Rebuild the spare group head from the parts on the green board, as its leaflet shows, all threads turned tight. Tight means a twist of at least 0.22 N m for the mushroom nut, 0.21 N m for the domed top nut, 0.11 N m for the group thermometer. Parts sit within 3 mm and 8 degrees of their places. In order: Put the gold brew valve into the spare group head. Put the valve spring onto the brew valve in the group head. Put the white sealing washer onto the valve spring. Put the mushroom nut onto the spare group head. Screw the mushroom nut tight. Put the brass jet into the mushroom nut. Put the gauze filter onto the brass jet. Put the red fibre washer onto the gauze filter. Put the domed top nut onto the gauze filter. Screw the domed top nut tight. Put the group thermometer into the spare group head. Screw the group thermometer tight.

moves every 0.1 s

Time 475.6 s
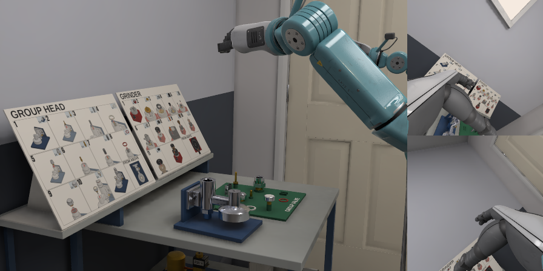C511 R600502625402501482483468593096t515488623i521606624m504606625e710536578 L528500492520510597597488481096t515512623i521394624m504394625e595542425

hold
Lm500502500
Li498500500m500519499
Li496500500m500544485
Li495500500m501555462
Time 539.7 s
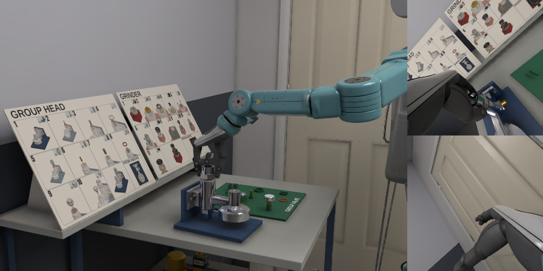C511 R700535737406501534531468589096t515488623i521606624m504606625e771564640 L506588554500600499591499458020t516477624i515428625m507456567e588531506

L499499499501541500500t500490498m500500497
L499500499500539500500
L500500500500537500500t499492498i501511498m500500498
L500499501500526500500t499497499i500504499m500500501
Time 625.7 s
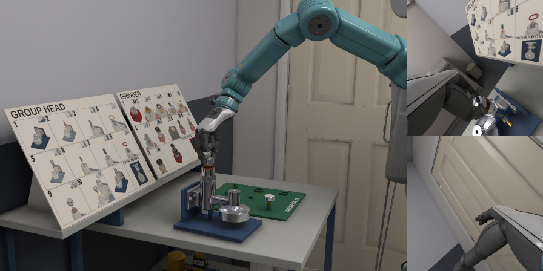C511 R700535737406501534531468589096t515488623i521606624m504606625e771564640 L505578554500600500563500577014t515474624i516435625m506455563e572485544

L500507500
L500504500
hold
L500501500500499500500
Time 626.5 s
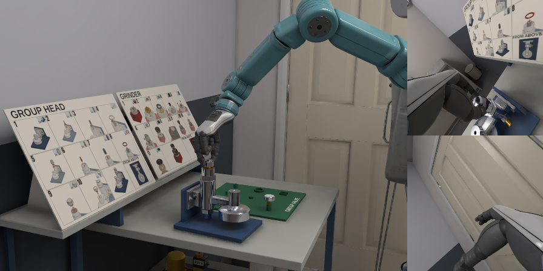C511 R700535738406501534531468589096t515488623i521606624m504606625e771564640 L505579554500600500568500573014t515474624i516435625m506455563e571486544

L500501499500528500500
L500501499500539500500
L500501499500545500500e515498466
L500501500500544500500
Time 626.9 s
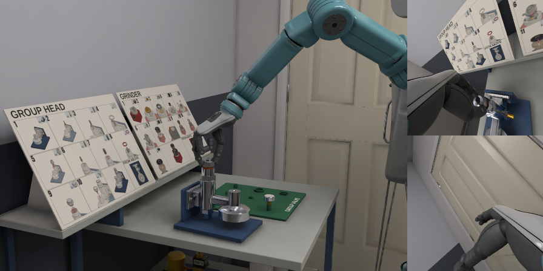C511 R700535737406501534531468589096t515488623i521606624m504606625e771564640 L505579554500600500597500526014t516474624i516435625m506455563e576484532

L500500500500535500500
L500501499500525500500
L500501499500519500500e502495502
L501501499500518500500
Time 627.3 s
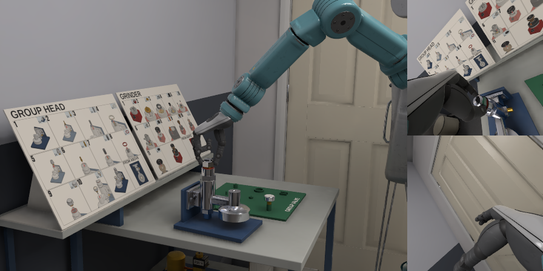C511 R700535738406501534531468589096t515488623i521606624m504606625e771564640 L505579554500600500599500490014t516474624i516435625m506455563e578484528

L500501499500518500500e499495507
L499500498500517500500
L499500498500516500500
L500501499500517500500t497490497
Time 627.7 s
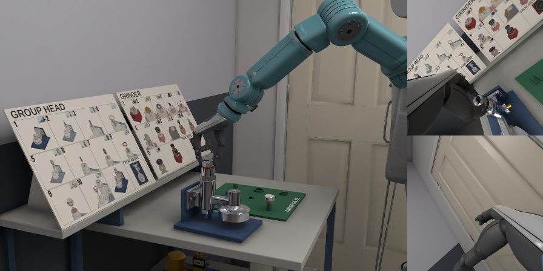C511 R700535738406501534531468589096t515488623i521606624m504606625e771564640 L505579554500600500594500466014t518473624i516434625m506455563e580488521

L500501500500518500500e513546461
L500500500500518500500
L500500499500519499500e507549479
L499500499500521500500e506553485
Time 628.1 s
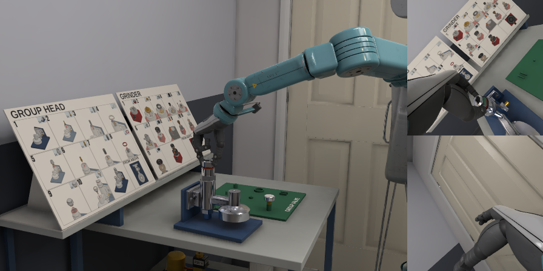C511 R700535738406501534531468589096t515488623i521606624m504606625e771564640 L505579554500600500581500442014t516473624i516434625m506455563e584506509

L499500498500522500500
L500500498500522500500
L500500498499526500500
L500500498499532500500
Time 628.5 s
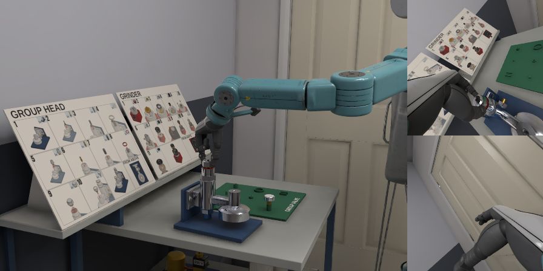C511 R700535738406501534531468589096t515488623i521606624m504606625e771564640 L505579554499600500555500417014t516473624i516434625m506455563e585529509

L500501500500529500500t499495499i501506499
L500500500500517499500t500501500i500501500
L500500499499507499500t500501500i500499500
Lt500502500i500499500
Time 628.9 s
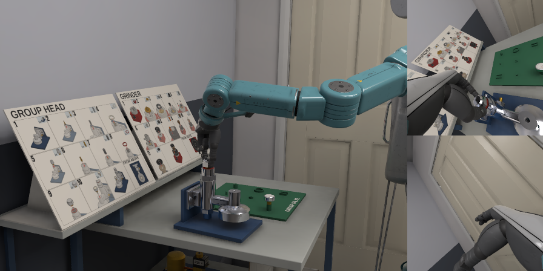C511 R700535738406501534531468589096t515488623i521606624m504606625e771564640 L505579554500600500535500406016t516475624i515433626m506455563e580535517

Lt500502500i500498500
Lt500503500i500497500
Lt500507500i500491499m500501504
Lm500501506
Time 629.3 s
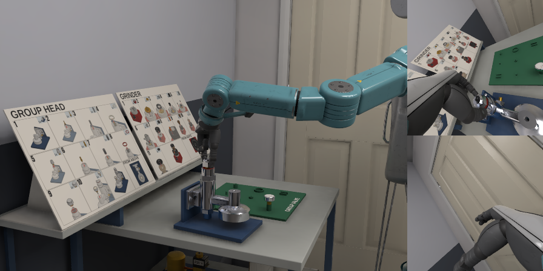C511 R700535737406501534531468589096t515488623i521606624m504606625e771564640 L505579554500600500535500407023t516479624i515427625m506456565e580535517

L500500500500499500500i500495500m500500506
L501500500500494500500m500500506
L501500501500488500500t500501500m500500506
L500500500500476500500
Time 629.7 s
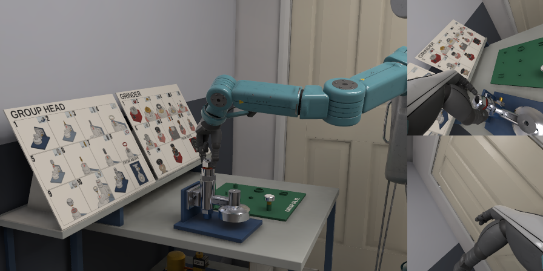C511 R700535737406501534531468589096t515488623i521606624m504606625e771564640 L505579554500600500547500412027t516482624i515424625m506456573e582534514

L499499500500466501500e515455473
L501499501500463501500
Re500500499 L502500502501465500500e503443494
L501501502501467499500
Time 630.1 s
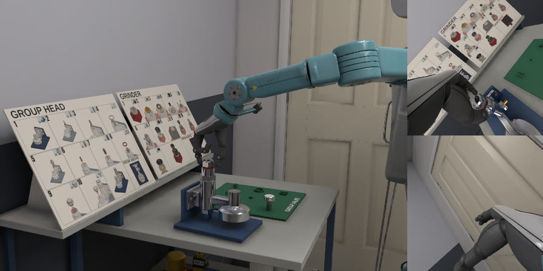C511 R700535738406501534531468589096t515488623i521606624m504606625e771564640 L506579554500600499585499447028t516482624i515424625m506456574e585512507

L499500501501467500500
L500501500501467500500e500501500
L500500500501465500500
L498500499500459501500e499562503
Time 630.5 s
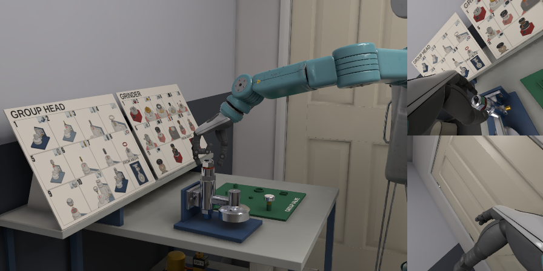C511 R700535738406501534531468589096t515488623i521606624m504606625e771565640 L506579554501600500600499493028t516482624i515424625m506456574e585513507

L498500498499454501500
L499499500500453501500
L500499502500454500500t500496500i500504500
L500500502500456500500i500505500
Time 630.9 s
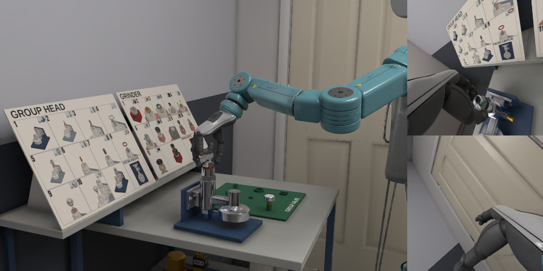C511 R700535738406501534531468589096t515488623i521606624m504606625e771564640 L505579554499600501582500557025t516481624i515426625m506456574e581539517

L501501502499462499500t499496500
L501501501499473499500t499496500i499505500
L501500500499485500500i500505500
L500500499499494500500t500497500i500505500
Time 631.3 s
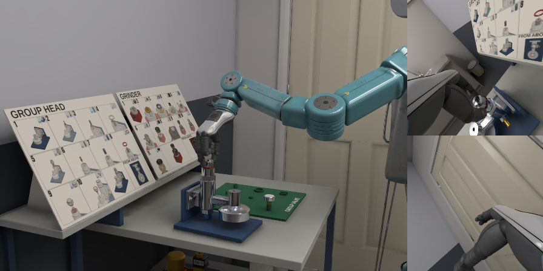C511 R700535738406501534531468589096t515488623i521606624m504606625e771564640 L505579554499600500558500581018t515477624i515431626m506456574e576545529

L500501500500501500500t500497500i500505500
L500501501500509499500t500496500i500505500
L500500500500518499500i500501500
L500500500500530500500t500496500
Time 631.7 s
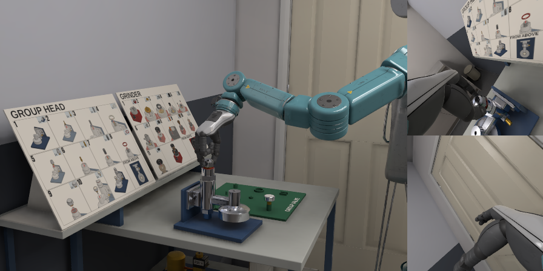C511 R700535738406501534531468589096t515488623i521606624m504606625e771564640 L505579554500600500572500570015t515474624i515432626m506456574e578544526

L500500500500541500500t500498499i501506498e517474459
L500500499500546500500t500494498i501511497m500500498
L500500499501547500500t500490498i502514497m500500497
L501500501501547500500m500500497
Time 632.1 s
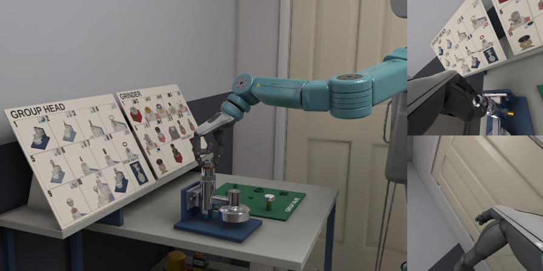C511 R700535737406501534531468589096t515488623i521606624m504606625e771564640 L505580554500600499599500511014t516474624i515434626m507456572e584530510

Re500500500 L501499502501545499500t499490498m500500497e504430489
L501500502501540499500m500500497
L500499500501535500500m500500497
L500499499501533501500
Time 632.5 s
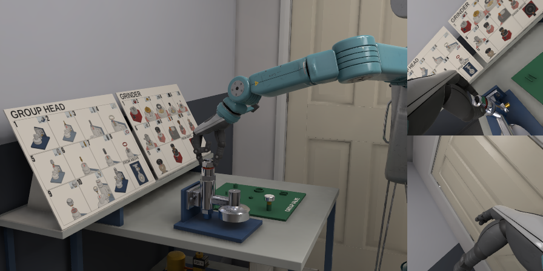C511 R700535738406501534531468589096t515488623i521606624m504606625e771564640 L506579554500600499590500456013t515473624i515433626m507456568e586510507

L499499499500534500500m500500497
L499499499500535500500
L500499499500536500500
L500499499500537500500m500500497
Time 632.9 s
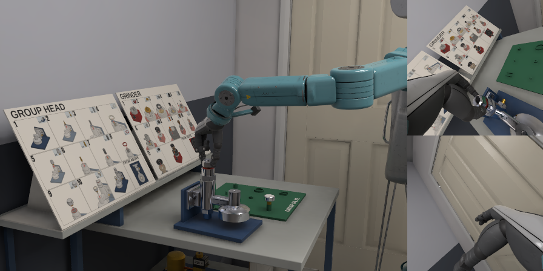C511 R700535737406501534531468589096t515488623i521606624m504606625e771564640 L505579554500600500557500418014t516473624i515434626m507456566e585525508

L500500500500532500500t500495499i501507498m500500499
L501499501500519501500t499500500i500501500m500500501
L501499500499507501500t500501500i500499500
L501499499499502500500t500501500i500498500
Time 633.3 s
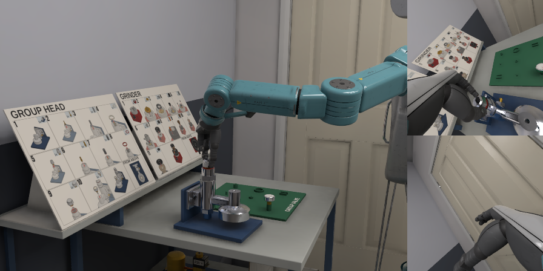C511 R700535737406501534531467589096t515488623i521606624m504606625e771564640 L505579554500600500536501407016t516475625i515432626m507456566e580534516

L500500500t500502500i500498500
Lt500502500i500497500
Lt500507500i500492500m500500503
Lt500507500i500492500m500501505
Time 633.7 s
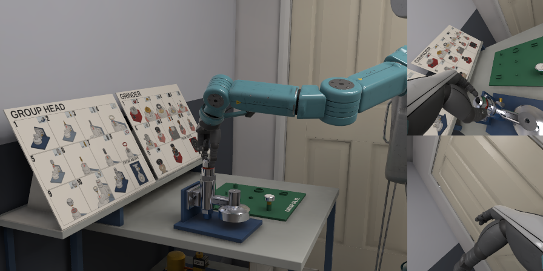C511 R700535737406501534531468589096t515488623i521606624m504606625e771564640 L505579554500600500536500407023t516480625i515427626m507456568e580534516

Lt500505500i500495499m500500506
L500500499m500500505
hold
L500500499
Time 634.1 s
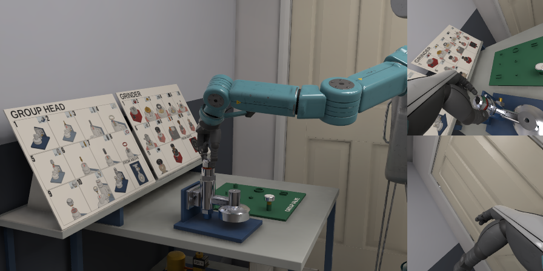C511 R700535737406501534531468589096t515488623i521606624m504606625e771564640 L505579554500600500536500407028t515483624i515424625m507456573e580534516

hold
hold
L500501500500494500500
L500501499500486500500
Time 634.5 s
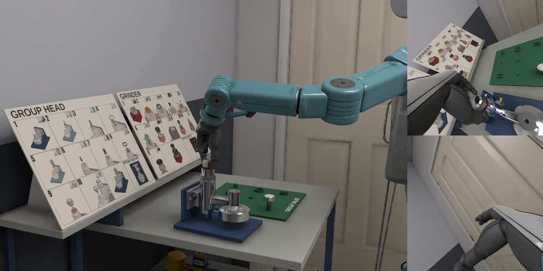C511 R700535738406501534531468589096t515488623i521606624m504606625e771564640 L505580554500600500541500409028t515483624i515424625m507456574e581533515

L500500499500474500500
L500499499500464500500
L500499501500463500500e509441485
L500500503501466500500
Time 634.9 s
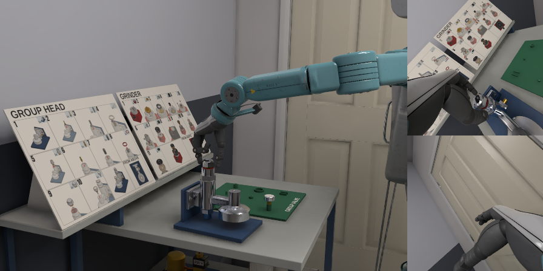C511 R700535737406501534531468589096t515488623i521606624m504606625e771564640 L506579553500600499579499439028t516483624i515424625m507456574e585517507

L500501501501467500500
L501501501501468500500e497479505
L500500501501468500500e500505499
L499500501501467501500e501535495
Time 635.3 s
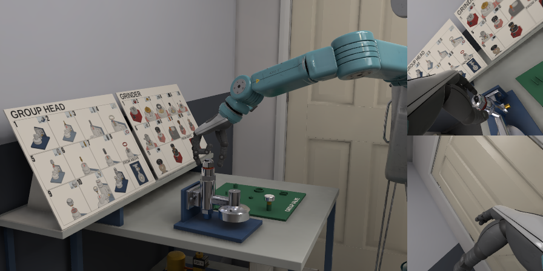C511 R700535738406501534531468589096t515488623i521606624m504606625e771564640 L506580554501600500598499480028t516483624i515424625m507456574e585508508

L498500498500465501500
L498499499500463501500
L499499499500459500500
L500500501500456500500t500498500
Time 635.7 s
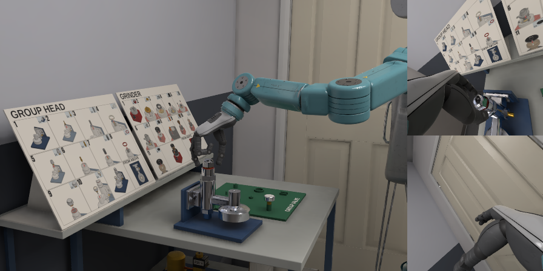C511 R700535737406501534531468589096t515488623i521606624m504606625e771564640 L505579554500600501594500535028t516483624i515424625m507456574e584533511

L501500502499456500500t500494500i500504500
L501500501499458499500
L501500501499467499500t500495500i500504500
L500501501499478499500t500496500i500504500
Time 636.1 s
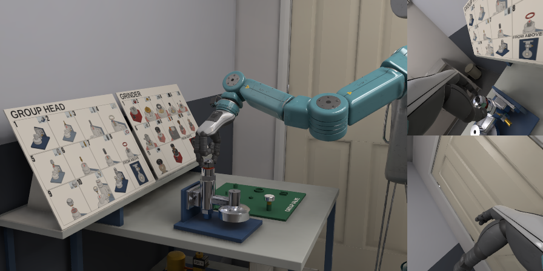C511 R700535738406501534531468589096t515488623i521606624m504606625e771564640 L505579554500600500562500578020t516477625i515428625m507456574e577545526

L500501500500489500500t500496500i500504500
L500500500500497500500t500496500i500504500
L501501500500506500500t500496500i500504500m499500501
L500501500500513500500t499500500i499504500
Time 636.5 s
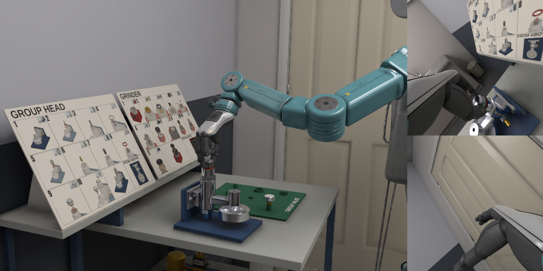C511 R700535738406501534531468589096t515488623i521606624m504606625e771564640 L505580554500600500562500578015t516474625i515431625m506457574e577545529

L500501499500524500500t499498499i500502499
L500500499500536499500t500494498i501505498m500500498e515479464
L500500499500544500500t500489497i502508498m500500497
L500500499500547500500t500489497i501509498
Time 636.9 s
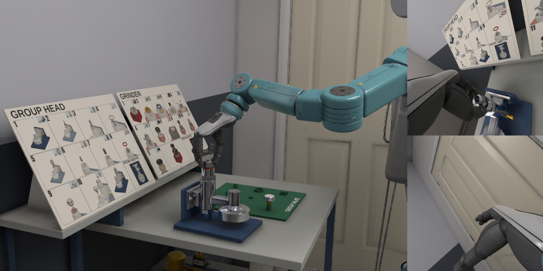C511 R700535737406501534531468589096t515488623i521606624m504606625e771564640 L505580554500600500593500536014t516473624i516433625m506456572e582538515

L500499500500546500500m500500497e514445468
L500499501501542500500m500500497e505428482
L500499502501539499500m500500497
L500499500501536499500t500491498m500500497
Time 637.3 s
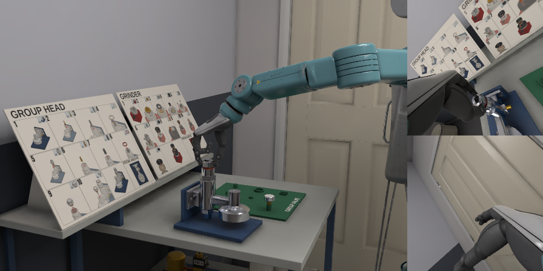C511 R700535737406501534531468589096t515488623i521606624m504606625e771564640 L506580554501600499597499476013t515472624i515432625m506456569e586514507

L499499500501535500500
L499498499501534501500i502510498m500500497
L499498500501535501500
L499498500500536500500m500500497
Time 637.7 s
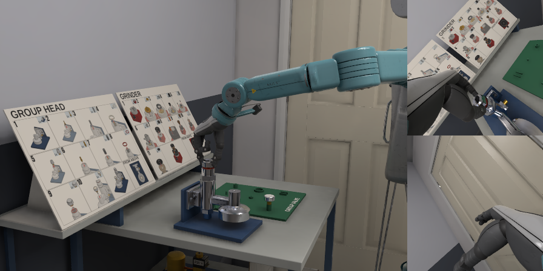C511 R700535737406501534531468589096t515488623i521606624m504606625e771564640 L505580554500600500574500433013t516473624i516433625m506456565e586515507

L500499500500537500500
L500499500500537500500t500491498i501508498m500499498
L501499501500528500500t500496499i500503499m500499500
L501499501499515500500t500501500i500500499m500500501
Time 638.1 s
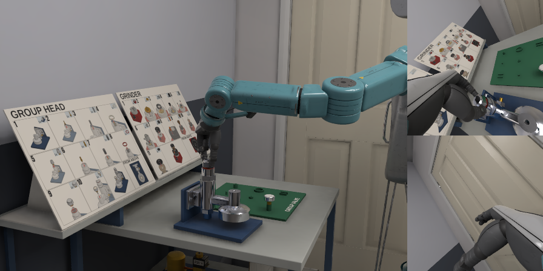C511 R700535737406502534531467589096t515488623i521606624m504606625e771564640 L505580554500600501538501408015t516474624i515433625m506456564e581533514

Lt500501500i500499500
Lt499501500i500498500m500501501
Lt499502500i500498501
Lt500504500i500496500
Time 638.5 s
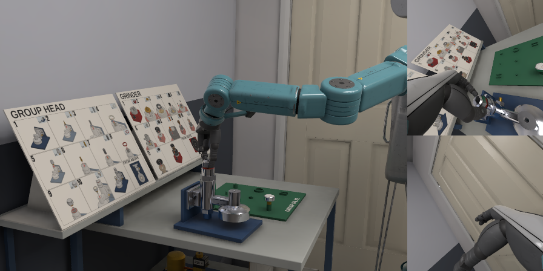C511 R700535737406501534531468589096t515488623i521606624m504606625e771564640 L505579554500600500536500407018t516476624i515430625m506457565e580533516

Lt500507500i500494500m500500504
L500500500500497500500i500495500m500500506
L500501500500492500500t499504500m500500506
L500501499500481500500m500500505
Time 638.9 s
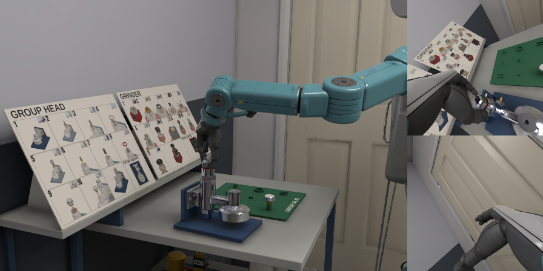C511 R700535738406501534531468589096t515488623i521606624m504606625e771564640 L505580554500600500544500410026t516482624i515425625m506457571e581533514

L500500499500468500500i500499500m500500504
L500499500500462500500
L500499502501465500500
L500500502501467500500
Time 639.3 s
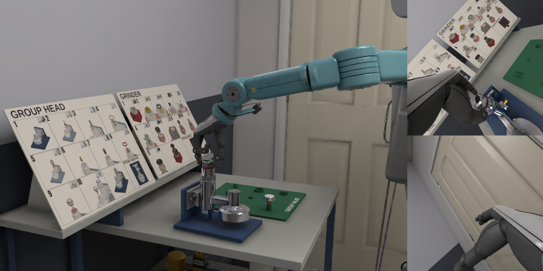C511 R700535737406501534531468589096t515488623i521606624m504606625e771564640 L505580554500600499582499443027t515482624i515424625m506457574e585515507

L500501501501468500500e498463506
L501501501501468500500e499491502
L500500501501468500500e501519496
L498499500500468501500
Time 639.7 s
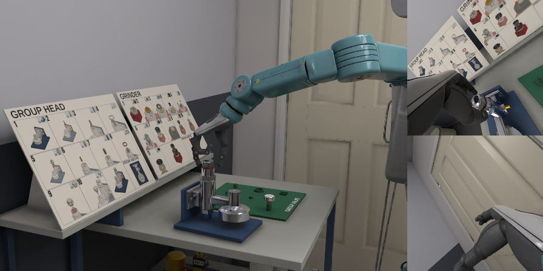C511 R700535738406501534531468589096t515488623i521606624m504606625e771564640 L506580554501600500599499485027t515482624i515424625m506457574e585509508

L498499499500468501500
L499500498500468500500
L499500501500466500500
L500501500499460500500t500499500
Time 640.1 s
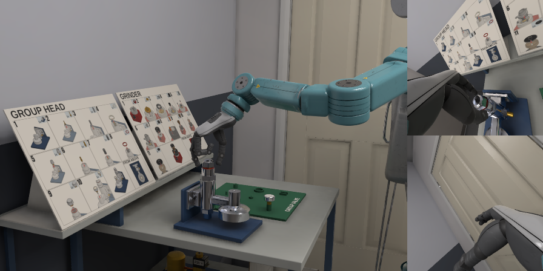C511 R700535737406501534531468589096t515488623i521606624m504606625e771564640 L505580554500600501594500534027t515482624i515424625m506457574e584533511

L500500501499456500500t500495500i500504500
L500500501499457500500
L501500501499466500500t500495500i500504500
L501500501499478500500t500496500i500504500
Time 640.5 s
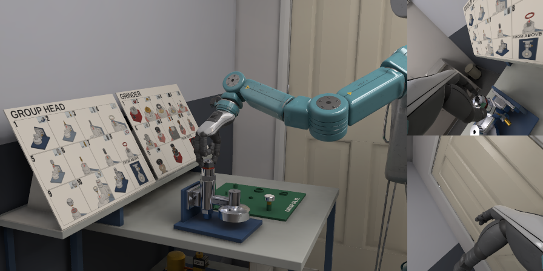C511 R700535738406501534531468589096t515488623i521606624m504606625e771564640 L505579554499600500562500578020t515477624i515428625m506457574e578545527

L500501500500489500500t500497500i500504500
L500501500500497500500t500496500i500504500
L500500500500505499500t500496500i500504500
L500500500500512499500t500496500i500504500
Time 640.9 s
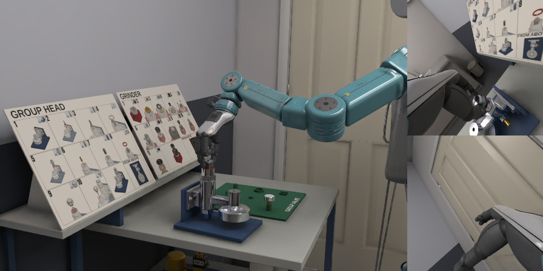C511 R700535738406501534531468589096t515488623i521606624m504606625e771564640 L505579554500600500561500579015t516474624i515431626m506457574e577546529

L500500499500523500500t499500500i500501500
L500501499500535500500t500496499i501504499m500500499
L500501499500543500500t500492498i501508498m500500497
L500500499500547500500t500489497i501510497
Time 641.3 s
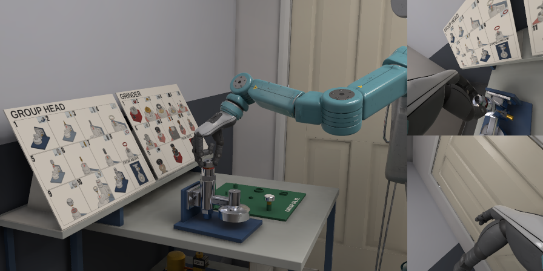C511 R700535738406501534531468589096t515488623i521606624m504606625e771564640 L505580554500600500592500538014t516473624i516432625m506457572e582540516

L500500499500546500500m500500497e515447465
L500500501500543500500t500489497m500500497e506425478
L500499502501540500500i501509498m500500497
L500499500501536499500t500491498i501510498m500500497
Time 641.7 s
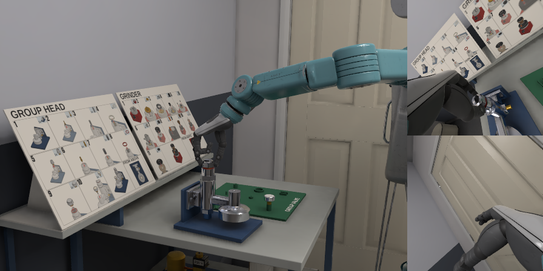C511 R700535737406501534531468589096t515488623i521606624m504606625e771564640 L506580554500600499597500478013t515472624i515432625m506457569e586514507

L499499500501534500500m500500497
L499499500501534500500
L499499500501535500500m500500497
L499499500500535500500
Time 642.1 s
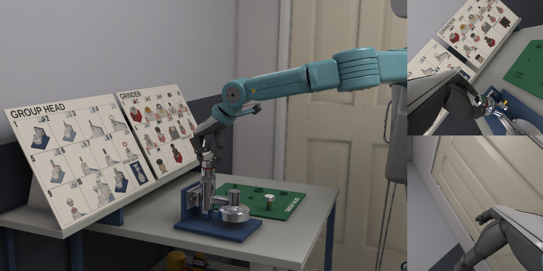C511 R700535737406501534531468589096t515488623i521606624m504606625e771564640 L505580554500600500575500434013t516473624i515433625m506457565e586516507

L500499500500536501500
L500499500500537500500m500499498
L500499501500531500500t500495499i501505499m500499499
L501499502500518500500t499500500i500501500m500500501
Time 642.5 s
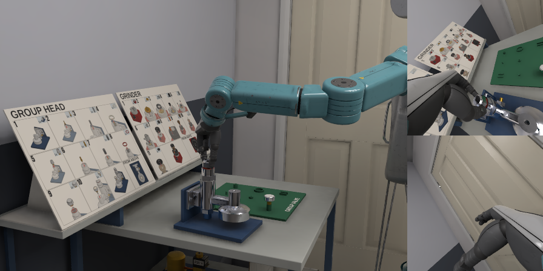C511 R700535737406502534531468589096t515488623i521606624m504606625e771564640 L505580554500600501538501408015t516474624i515433625m506456563e581533514

Lt500501500i500499500
Lt500501500i500498500
Lt500501500i500497500
Lt500502500i500497500
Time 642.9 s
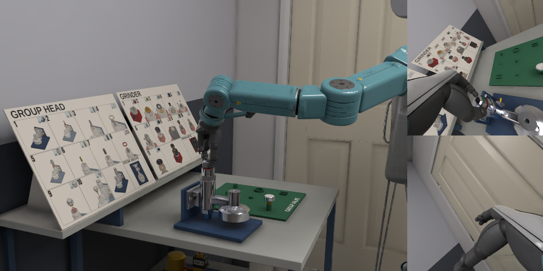C511 R700535737406501534531468589096t515488623i521606624m504606625e771564640 L505580554500600501536501407018t516476625i515430625m506456565e580534516

Lt500508499i500493500m500500503
L500500499499499500500t500507500m500500506
L500501499499493500500m500500506
L500501499500484500500m500500506
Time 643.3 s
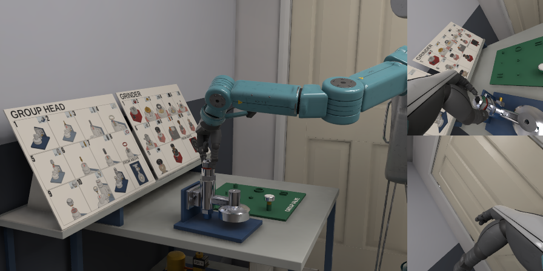C511 R700535738406501534531468589096t515488623i521606624m504606625e771564640 L505580554500600499543500410028t516483624i515424625m506457571e581533515

L500500498500472500500
L500499499500463500500
L500499501500463500500t500499500m500500501e506441488
L500500503501467500500
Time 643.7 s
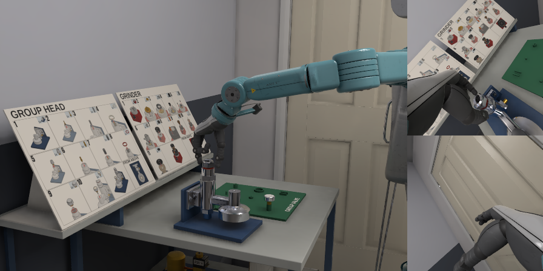C511 R700535737406501534531468589096t515488623i521606624m504606625e771564640 L505579554500600499580499441028t516483625i515424625m506457574e585516507

L500501501501468500500
L501502501501468500500e499484503
L500500501501468500500e500512498
L498499500501467501500e502543494
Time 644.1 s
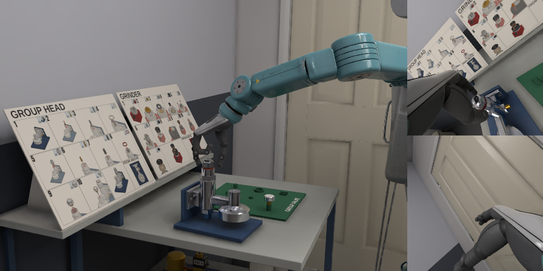C511 R700535738406501534531468589096t515488623i521606624m504606625e771564640 L506580554501600500598499482027t516483625i515424625m506457574e585509508

L498500498500465501500
L499500499500465501500
L500500499500461500500
L500500501500457500500t500498500i500501500
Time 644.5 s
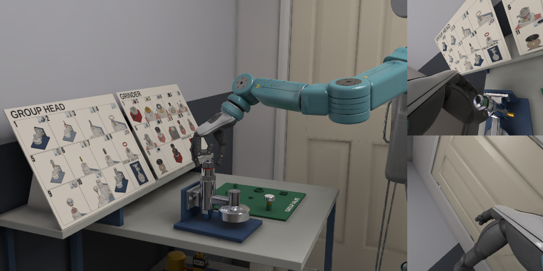C511 R700535737406501534531468589096t515488623i521606624m504606625e771564640 L505580553500600501593500536027t516482625i515424625m506457574e584533511

L500500502500456500500t500495500i500504500
L500500501499458499500
L501501501499467499500t499495500i500504500
L501501501499479499500t499495500i500504500
